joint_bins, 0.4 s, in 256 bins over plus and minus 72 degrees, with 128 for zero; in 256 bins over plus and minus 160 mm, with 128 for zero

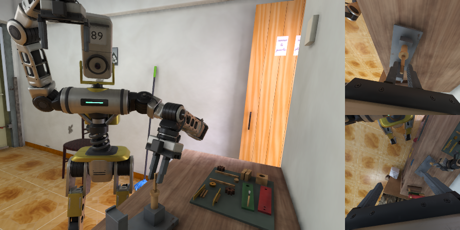R joints 156 3 -113 55 154 -115 53, 341 -25 1410, 0 0 -100, 0 100 0, 110. L joints 49 56 -35 109 78 -94 -8, 458 259 1024, 22 -26 -94, 74 67 -1, 24. Torso joints 458. Base. Camera 989 213 1311, -97 16 -17, 16 99 5

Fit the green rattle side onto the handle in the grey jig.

128 128 128 128 128 128 128 255 124 145 137 133 140 123 127 138 128 128 128 128
